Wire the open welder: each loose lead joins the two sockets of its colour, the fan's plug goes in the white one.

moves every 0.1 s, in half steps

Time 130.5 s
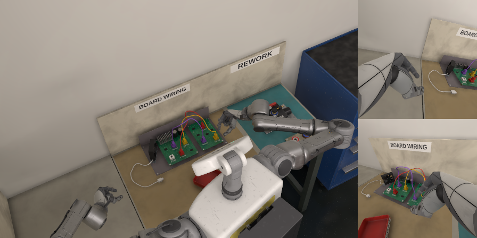C549 R508876551452582468446500584015t515528634i516572636m507547580r489543571e628840509 L385884475551571548569500427015t515471634i516427635m507453580r489457571e364799364

R509536491500498500500 L479550459501496497500
R507526492 L483538468501496497500
R504516495500498500500 L490524480
R504508498 L494512489
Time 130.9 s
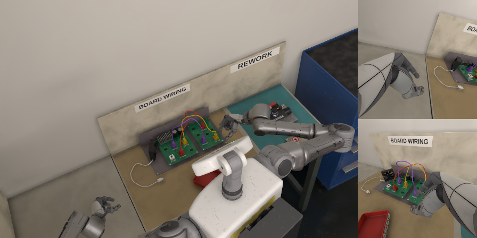C549 R509881550452582468444500583015t515528634i516572636m507547580r489543571e629843507 L381892470551570550570499429015t515471634i516427635m507453580r489457571e365805359

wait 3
R501498497
L502498499
L503498501
hold
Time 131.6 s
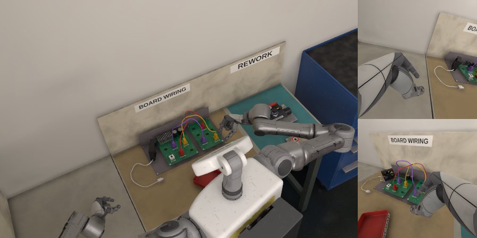C549 R509882550452582468444500583015t515528634i516572636m507547580r489543571e629844507 L381892470551570549570499429015t515471634i516427635m507453580r489457571e365806358

hold
hold
B499498494
B497493480
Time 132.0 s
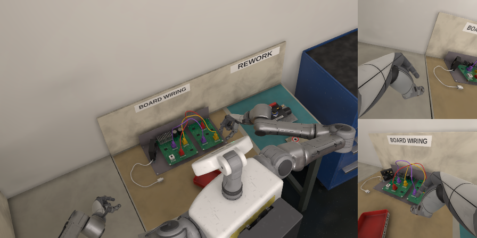C549 R512881550452582468445500584015t515528634i516572636m507547580r489543571e630844506 L382892472552570549569499428015t515471634i516427635m507453580r489457571e365806360

B494487463
B492483449
B490480440
L504498500 B489479437
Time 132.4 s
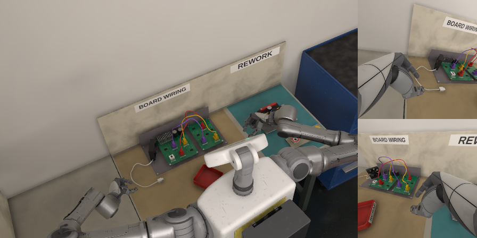C549 R543882551447582477460500591015t515528634i516572636m507547580r489543571e650843490 L403892495559570540557499418015t515471634i516427635m507453580r489457571e367806384

B490480441
B492483449
B494488463
B497494480
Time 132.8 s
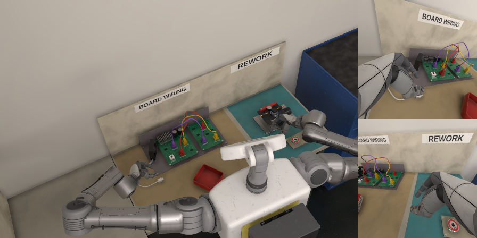C549 R570882548444581484472500596015t515528634i516572636m507547580r489543571e669844471 L424892511564571531545499411015t515471634i516427635m507453580r489457571e373806409

hold
hold
hold
hold
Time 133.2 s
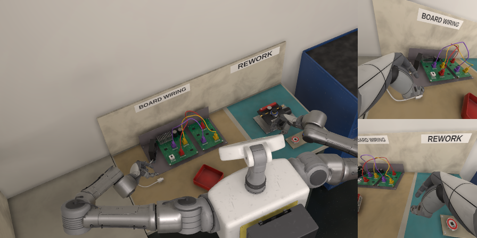C549 R570881548444582484473500596015t515528634i516572636m507547580r489543571e670844469 L423892511564570531545499411015t515471634i516427635m507453580r489457571e374806411

hold
hold
hold
hold
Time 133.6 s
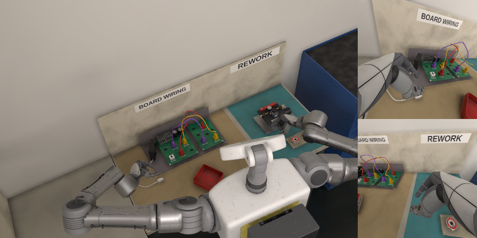C549 R570882548444582484473500596015t515528634i516572636m507547580r489543571e670844469 L423892511564570531545499411015t515471634i516427635m507453580r489457571e374806410

L498506496
L495514494
L487530489
L482542487501500502500
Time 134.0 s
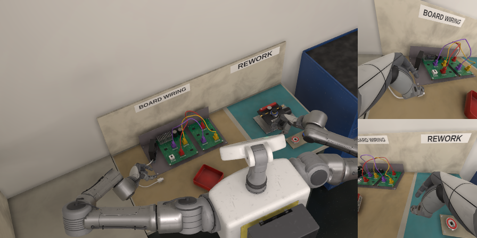C549 R570882548444582484473500596015t515528634i516572636m507547580r489543571e670843469 L421897510564570531545499411015t515471634i516427635m507453580r489457571e374808410

L479548486
L479546486501498502500
L486534490
L491520491
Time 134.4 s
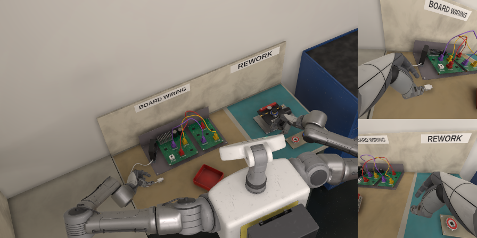C549 R570881548444582484473500596015t515528634i516572636m507547580r489543571e670843469 L417906508563571532545500411015t515471634i516427635m507453580r489457571e374815408

L497508495
hold
hold
L508506503
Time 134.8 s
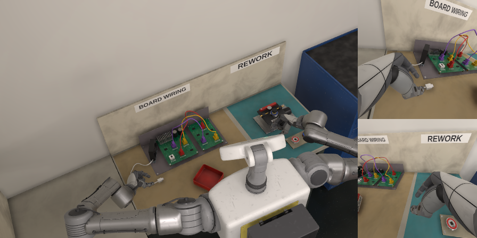C549 R570882548444582484473500596015t515528634i516572636m507547580r489543571e670844469 L417907508563571532545500411015t515471634i516427635m507453580r489457571e374816408

L514514506
L523520509
L527526513
L527526513
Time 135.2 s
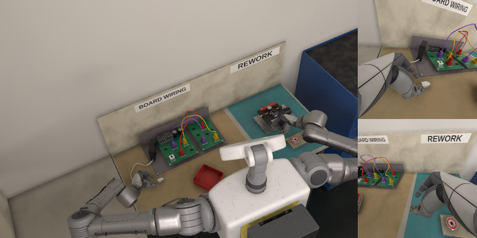C549 R570881548444582484473500596015t515528634i516572636m507547580r489543571e670844469 L422912510563571532545500411015t515471634i516427635m507453580r489457571e374823409

L523522510
L516514505
L510508502
L504502500
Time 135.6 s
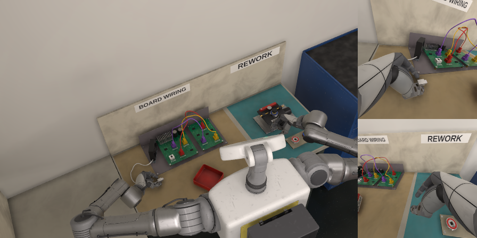C549 R570881548444582484473500596015t515528634i516572636m507547580r489543571e670843469 L425915512563571532545500411015t515471634i516427635m507453580r489457571e375829410

L502500499
hold
Lt500499500i500501500
Lt501496500i500504500
hold
Li500504500
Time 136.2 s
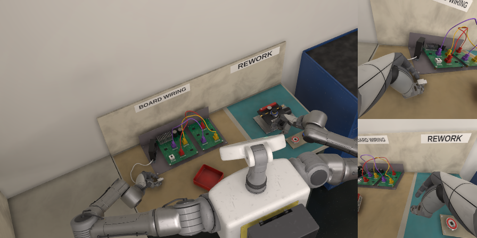C549 R570882548444582484473500596015t515528634i516572636m507547580r489543571e670844469 L425915512563571532545500411010t516468634i516430635m507453580r489457571e376830410

Lt500497500i500504500
Li500504500
Lt500497500i500505500
Lt501497500i501505500
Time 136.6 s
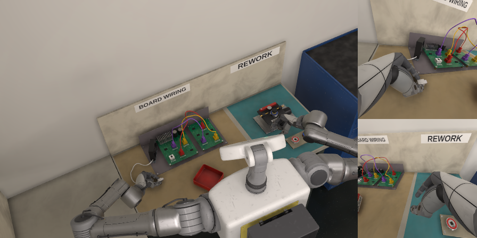C549 R570882548444582484473500596015t515528634i516572636m507547580r489543571e670844469 L425915512563571532545500411006t516465634i517434635m507453580r489457571e376830410

Li500503500
Lt501488496i502513495m500500499r500499499
Lt503474490i505526488m500500496r500500497
Lt504464482i507535480r500500497
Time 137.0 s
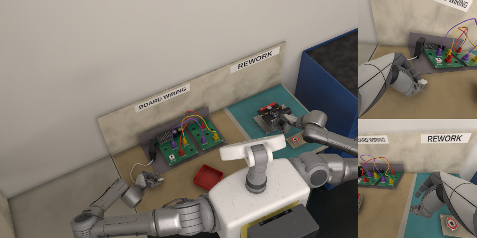C549 R570882548444582484473500596015t515528634i516572636m507547580r489543571e670844469 L425915512563571532545500411002t516464634i517437635m507453579r489456570e376830410

Lt504464482i507534481m500500497r500500497
Lt504464482i507534481m500500497r500500497
Lt504465483i507535481m500500497r500500497
Lt504465483m500500497r500500497
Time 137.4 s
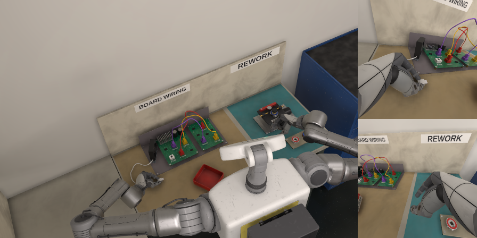C549 R570882548444582484473500596015t515528634i516572636m507547580r489543571e670844469 L425915512563571532545500411001t516463633i517437635m507452574r489457566e376830410

Lt504465483m500500497r500499497
Lt504465483m500500497r500499497
L502494499t504465483m500500497r500499497
L502486499501500502500t504465483m500500497r500499498
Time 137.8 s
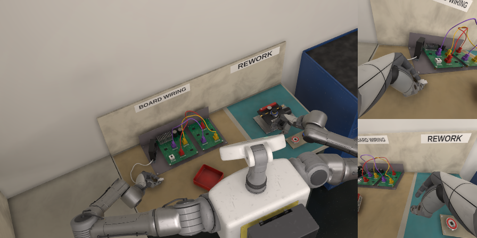C549 R570882548444582484473500596015t515528634i516572636m507547580r489543571e670844469 L425915512563571532545500411001t516463633i517437635m507452571r489455562e375830410

L503476501498500505500t504465483m500500497
L504468503496500509500t504465483m500499498r500498499
L507464510493500517500t504465483
L512462514490500523500t504465483
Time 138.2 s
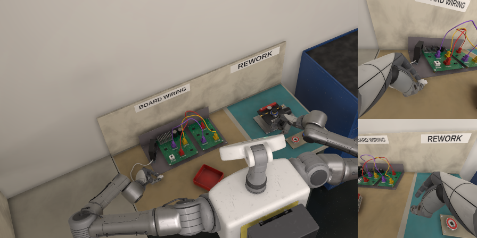C549 R570881548444582484473500596015t515528634i516572636m507547580r489543571e670844469 L426909513557576530545501411002t516463633i517437635m507451568r489453561e375825411

L515464519487500527500t504465483
L516468523484502531500t504465483
L519470524484502533500t504465483
L517470525484500533500t504465483
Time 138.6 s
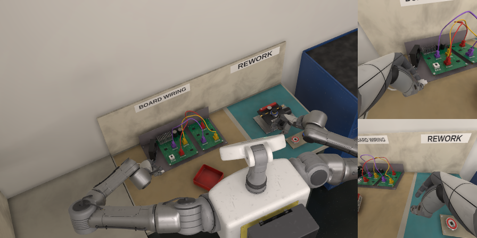C549 R570882548444582484473500596015t515528634i516572636m507547580r489543571e670844470 L428903518538590520545501411002t516463633i517437635m507451568r489453560e375821420

L518468527485500532500t504465483
L518470527485502532500t504465483
L517474525484502533500t504465483
L519478524484500533500t504465483
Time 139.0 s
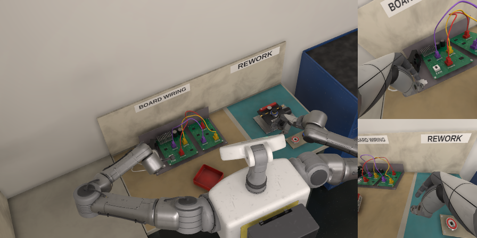C549 R570882548444582484473500596015t515528634i516572636m507547580r489543571e670844469 L431897523515598509544502410002t516463633i517437635m507451568r489453560e378818435

L520482526485500535500t504465483e528488593
L518488527486500534500t504465483
L518492527485500532500t504465483
L520494526484500533500t504465483
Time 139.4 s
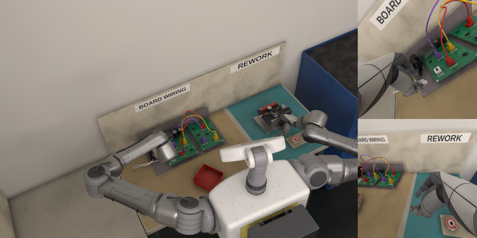C549 R570882548444582484473500596015t515528634i516572636m507547580r489543571e670844470 L434894529490599498543503410002t516463633i517437635m507451568r489453560e385816454

L520498526484500533500t504465483
L520500526484502533500t504465483
L520500526484502533500t504465483
L518500527486500534500t504465483
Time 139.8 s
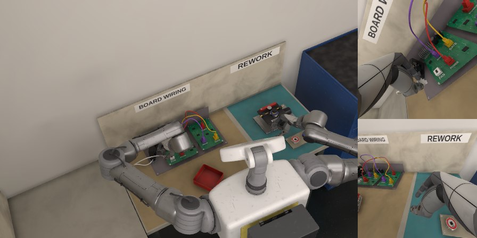C549 R570882548444582484473500596015t515528634i516572636m507547580r489543571e670844470 L438894534465593486542502409002t516463633i517437635m507451568r489453560e397816472

L520504526486500534500t504465483
L524508528485500532500t504465483e581496573
L525516530486500530500t504465483e589490571
L526522527487502527500t504465483e590490564
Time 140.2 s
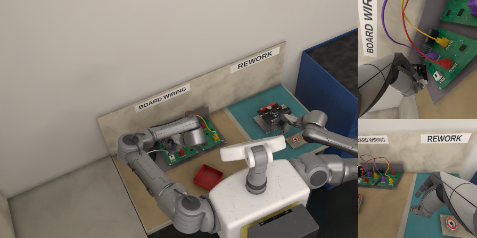C549 R570881548444582484473500596015t515528634i516572636m507547580r489543571e670844470 L442896541444579476542502409002t516463633i517437635m507451568r489453560e415815488

L520526521491502521500t504465483e577502548
L515522517496500513500t504465483e557510531
L507516510499500507500t504463482i507536480
L503512501t504463482
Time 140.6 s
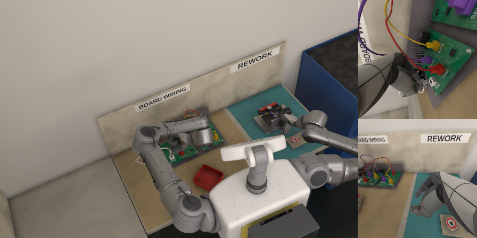C549 R570882548444582484473500596015t515528634i516572636m507547580r489543571e670844470 L445900545435571473541503409002t516462633i517437635m507451568r489453560e427815496

L499506498t504464482
L499500498500500500500t504464482
Lt505464482
Lt505464482
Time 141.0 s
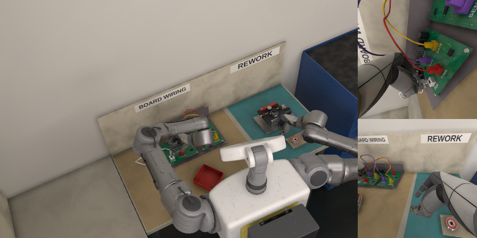C549 R570882548444582484473500596015t515528634i516572636m507547580r489543571e670844470 L445901545435571472541503409002t516462633i518437635m507451568r489453560e428816496

Lt505464482
L499502498500502500500t505464482
L499506498499502503500t505464482e515496508
L500506496t505464482e518494509
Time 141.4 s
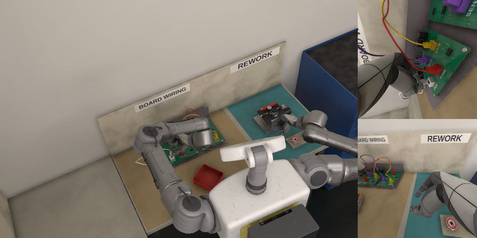C549 R570882548444582484473500596015t515528634i516572636m507547580r489543571e670844470 L445902545434570473540503409002t517462633i518437635m507451568r489453560e429816496

L500504496499500503500t505464482e518494509
L498504496t505464482
Lt505464482
Lt505464482
Lt505464482
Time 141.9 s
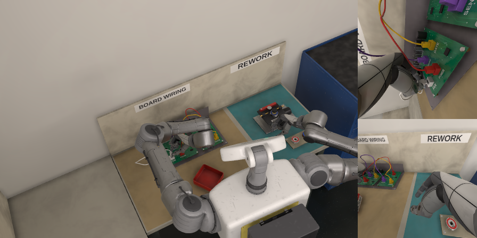C549 R570882548444582484473500596015t515528634i516572636m507547580r489543571e670844470 L445903545433569472540503409002t517462633i518437635m507451568r489453560e431815497

Lt505464482
L499500498t505464482
L498504496t505464482
L498508496t505464482
L498510496t505464482
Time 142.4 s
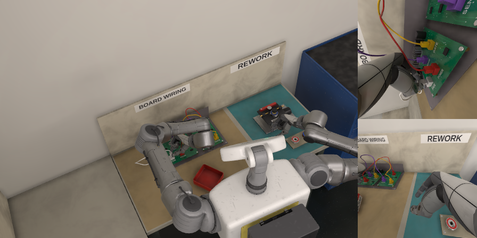C549 R570882548444582484473500596015t515528634i516572636m507547580r489543571e670844470 L445904545433569472541503409002t517462633i518437635m507451568r489453560e431815497

L498512496t505464482
L497514495t505464482
L495514496t504464483
Lt504464483i507537480
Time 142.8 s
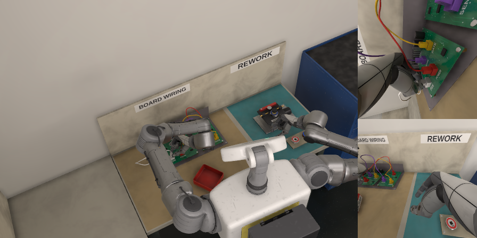C549 R570882548444581484473500596015t515528634i516572636m507547580r489543571e670844470 L445905545433569473540503409002t517462633i518437635m507451568r489453560e431816497

Lt504464483
Lt504464482
Lt504464483
L493514495t504464483
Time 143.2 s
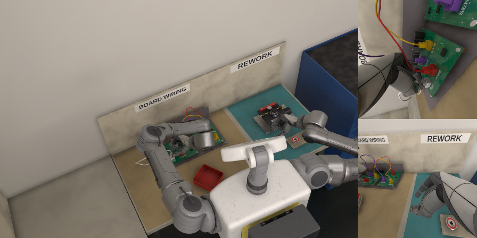C549 R570882548444581484473500596015t515528634i516572636m507547580r489543571e670844470 L445905545433569473540503409002t517462633i517437635m507451568r489453560e432816497

L493518495t504464483
L492520493t505464483
L492518493t505463482
L492522493t505463482
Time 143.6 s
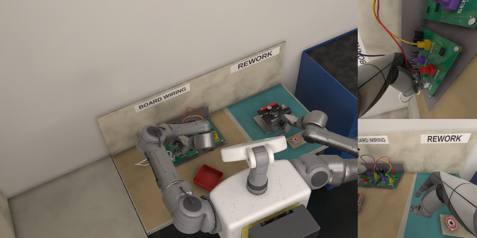C549 R570881547444581484473500596015t515528634i516572636m507547580r489543571e670844470 L445906545433569473541503409002t517462633i517437635m507451568r489453560e432817497

L490524494t505464482
L490522494t505464482
L493516495t505463482
Lt505463482
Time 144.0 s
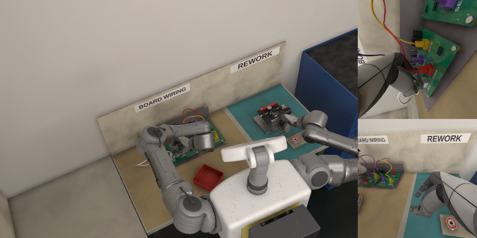C549 R570882548444581484473500596015t515528634i516572636m507547580r489543571e670844470 L445908545433569473541503409002t516462633i517437635m507451568r489453560e432818497

Lt505463482
Lt505463482
L493514495t505463482
L495508496t505463482
L495502496t505463482
L498498496t505463482
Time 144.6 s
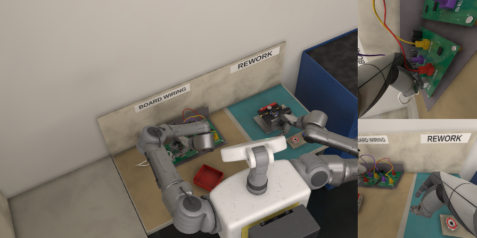C549 R570882548444582484473500596015t515528634i516572636m507547580r489543571e670844470 L445908545433569473540503409002t516462633i517437635m507451568r489453560e432818497

L499494498t505463482
L499492498t505463482
Lt505463482
Lt504463482
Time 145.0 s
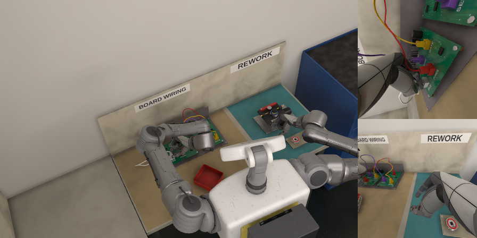C549 R570882548444582484473500596015t515528634i516572636m507547580r489543571e670844470 L445907545433569472541503409002t516462633i517437635m507451568r489453560e431817497

Lt504463482
L501496497t504463482
L501500497t504463482
L501504497t504464483
L501504497t503473489i505527487m500500502r500501502
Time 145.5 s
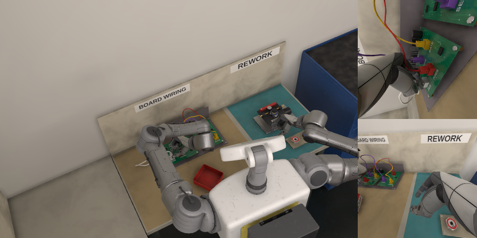C549 R570881548444582484473500596015t515528634i516572636m507547580r489543571e670844470 L445907545433569473541503409002t517462633i517437635m507451568r489453560e432818497

Lt500493497i501507496m500501504r500501506
L499504498t498507501i499492500m499501510r500503509
Lt498509501i499490501m499501506
Lt498509501i499490501r500501505
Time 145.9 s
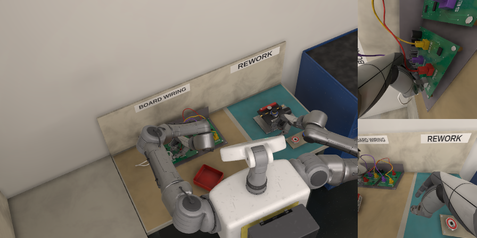C549 R570882548444582484473500596015t515528634i516572636m507547580r489543571e670844470 L445908545433569472541503409010t516468634i517431635m507453576r489456569e432818497

Lt499505500i499495500m500500502
Lt500501500i500499500
Lt500499500i500501500m500500502
Lm500500502
Lm500500502
hold
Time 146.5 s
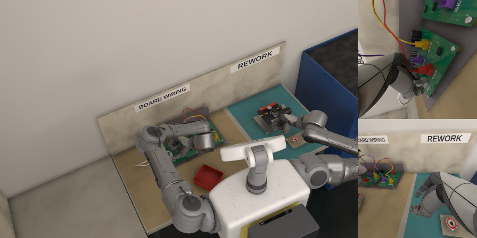C549 R570882548444582484473500596015t515528634i516572636m507547580r489543571e670844470 L445908545433569472541503409015t515471634i516427635m507453580r489456571e432818497

hold
hold
hold
hold
L498500496
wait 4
L502492499
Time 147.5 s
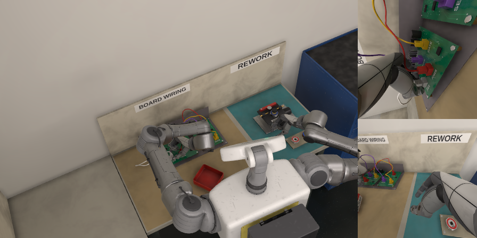C549 R570882548444582484473500596015t515528634i516572636m507547580r489543571e670844470 L445908545433569472541503409015t515471634i516427635m507453580r489456571e432818497

L504482498
L507464496502500495500
L509450495504500491500
L508438489508500485500
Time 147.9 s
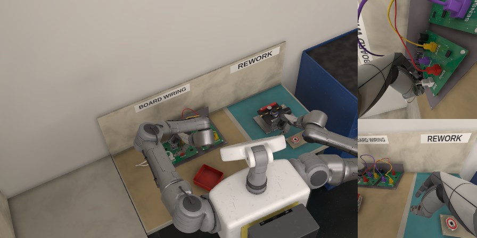C549 R570882548444581484473500596015t515528634i516572636m507547580r489543571e670844470 L447900544436573474540503409015t515471634i516427635m507453580r489456571e430813497

L506436481510500477500
L504444473512500471500e436464464
L500454466513498468500
L497468463514498466500
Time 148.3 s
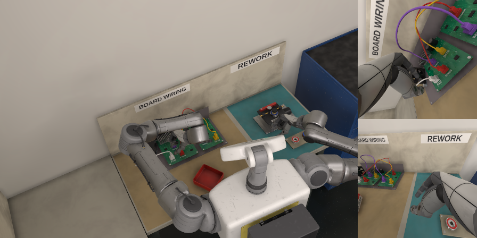C549 R570882548444581484473500596015t515528634i516572636m507547580r489543571e670844470 L448889539454587482541503409015t515471634i516427635m507453580r489456571e416804489

L496476462515498465500
L497478459514498466500
L497478459514500466500
L494480458514500466500
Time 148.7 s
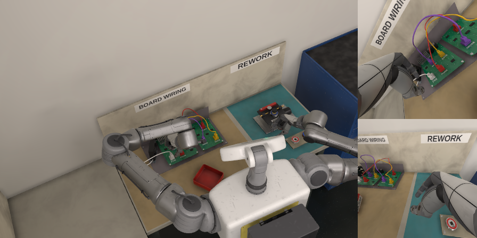C549 R570882548444581484473500596015t515528634i516572636m507547580r489543571e670844470 L449885531479597493542502409015t515471634i516427635m507453580r489456571e401801476

L492480459515498465500
L488480459515498465500
L485482458514500466500
L485482458514500466500
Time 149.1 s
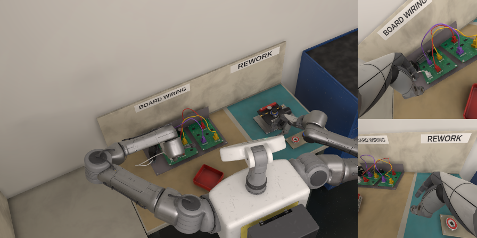C549 R570882548444581484473500596015t515528634i516572636m507547580r489543571e670844470 L447881523504600504543502410015t515471634i516427635m507453580r489456571e387801458

L483482459516500467500
L480484458516500467500
L480484458514500466500
L483482459514500466500
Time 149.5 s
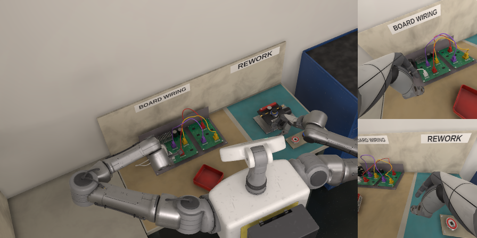C549 R570882548444581484473500596015t515528634i516572636m507547580r489543571e670844470 L445877515529594515543501410015t515471634i516427635m507453580r489456571e378801435

L483484459515500465500
L485486463515500468500
L486488469511498474500
L491492478508500480500
